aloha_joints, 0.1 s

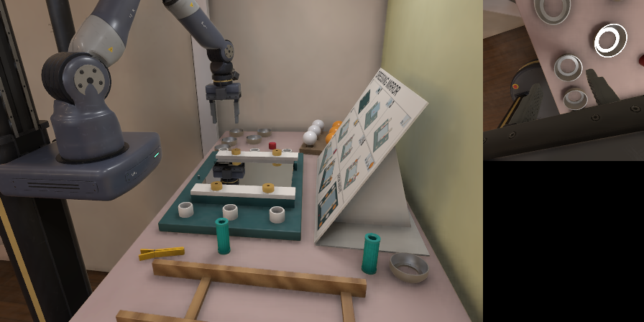R joints -61 46 87 0 47 150, 291 407 89, 1 0 -100, 100 1 1, 67. Torso joints 535. Base. Camera 558 -658 375, -19 91 -37, 98 18 -5
[-1.056, 0.802, 1.521, -0.005, 0.812, 2.626, 0.61, 0.535, 0.000, 0.000, 0.000]

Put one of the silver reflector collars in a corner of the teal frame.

[-1.048, 0.820, 1.526, -0.006, 0.790, 2.618, 0.61, 0.535, 0.000, 0.000, 0.000]
